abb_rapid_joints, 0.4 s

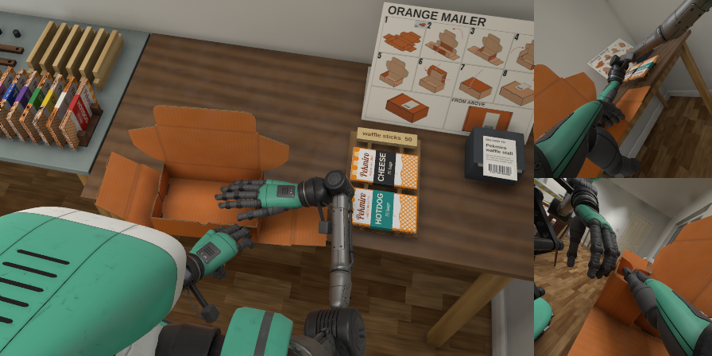R joints 35 21 -18 68 91 -93 -82, 473 -107 769, -19 44 -88, -4 89 46, 30, tips 56 104 75, 27 144 97, 4 153 102, -18 145 97, -40 123 85. L joints -7 6 -45 126 -18 -54 12, 356 -89 803, 30 -18 -94, -79 50 -35, 73, tips 15 -3 124, 21 -91 125, 4 -91 125, -12 -91 121, -27 -91 109. Torso joints 230. Base. Camera -77 -252 1890, 51 11 -85, 20 -98 -1
T_ROB_R: MoveAbsJ [35.5,20.8,-18.2,67.8,91.2,-93.0,-81.8], vmax, fine, tool0;
T_ROB_R: g_MoveTo 29.7;
T_ROB_R: Set_thumb [55.8,103.7,74.5];
T_ROB_R: Set_index [26.9,143.6,97.0];
T_ROB_R: Set_middle [4.5,153.3,102.0];
T_ROB_R: Set_ring [-17.7,144.8,97.0];
T_ROB_R: Set_little [-40.1,123.0,85.5];
T_ROB_L: MoveAbsJ [-7.5,5.8,-45.3,125.9,-18.4,-53.9,11.7], vmax, fine, tool0;
T_ROB_L: g_MoveTo 73.1;
T_ROB_L: Set_thumb [15.2,-2.8,124.5];
T_ROB_L: Set_index [21.1,-90.7,125.4];
T_ROB_L: Set_middle [4.4,-91.0,125.2];
T_ROB_L: Set_ring [-12.2,-91.5,121.5];
T_ROB_L: Set_little [-26.8,-90.7,108.6];
Set_torso [230.5];
Set_base [0.0,0.0,0.0];

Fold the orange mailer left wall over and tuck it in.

T_ROB_R: MoveAbsJ [35.5,20.5,-18.2,66.8,91.0,-92.7,-82.8], vmax, fine, tool0;
T_ROB_R: Set_thumb [55.4,103.7,74.6];
T_ROB_R: Set_index [26.8,143.8,96.8];
T_ROB_R: Set_middle [4.5,153.0,102.2];
T_ROB_R: Set_ring [-17.6,144.8,97.0];
T_ROB_R: Set_little [-40.0,121.8,86.2];
T_ROB_L: MoveAbsJ [-4.5,16.6,-46.4,130.5,-7.3,-55.4,10.5], vmax, fine, tool0;
T_ROB_L: g_MoveTo 73.0;
T_ROB_L: Set_thumb [14.9,-2.6,124.3];
T_ROB_L: Set_index [21.1,-90.3,125.3];
T_ROB_L: Set_middle [4.4,-90.5,125.2];
T_ROB_L: Set_ring [-12.3,-91.7,121.5];
T_ROB_L: Set_little [-28.2,-95.1,107.2];
Set_base [0.1,0.0,0.0];
